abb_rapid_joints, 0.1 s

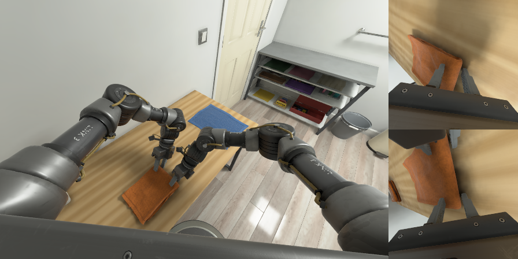R joints 65 1 -102 81 -49 5 114, 359 119 29, -35 48 -81, 67 -47 -57, 40. L joints 81 5 -131 71 -76 27 30, 425 213 28, -51 27 -82, 67 -47 -57, 41. Torso joints 774. Base. Head 5 50. Camera 127 7 706, 64 5 -77, 9 -100 0
T_ROB_R: MoveAbsJ [65.2,0.7,-102.4,81.3,-49.4,4.9,114.4], vmax, fine, tool0;
T_ROB_R: g_MoveTo 40.1;
T_ROB_L: MoveAbsJ [81.2,4.8,-131.1,70.7,-75.7,26.7,29.6], vmax, fine, tool0;
T_ROB_L: g_MoveTo 40.5;
Set_torso [774.2];
Set_base [0.0,0.0,0.0];
Set_head [4.9,50.1];

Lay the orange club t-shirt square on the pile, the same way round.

T_ROB_R: MoveAbsJ [65.0,0.5,-102.4,81.4,-49.3,4.4,114.5], vmax, fine, tool0;
T_ROB_L: MoveAbsJ [81.0,5.3,-130.9,71.7,-75.5,26.0,30.1], vmax, fine, tool0;
T_ROB_L: g_MoveTo 40.9;
Set_base [-0.2,0.0,0.0];
Set_head [5.0,50.0];
